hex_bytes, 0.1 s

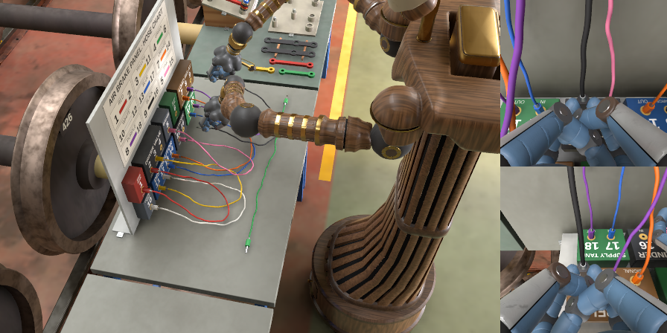R -204 1478 1733, -44 89 11, -78 -32 -54, 0, tips 0 28 135, -29 2 100, 4 16 175, -16 -4 175. L -242 1603 1560, -44 89 8, 48 31 -82, 0, tips 0 -28 134, -29 -2 101, 4 -16 174, -15 4 174. Base. Camera 1705, -3 77 64, 100 4 0

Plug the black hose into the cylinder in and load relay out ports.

7A88528A3800800800FFF8008008008008008008008008008008008007C37B88AD7FD806815FFF800800800800800800800800800800800800800800800
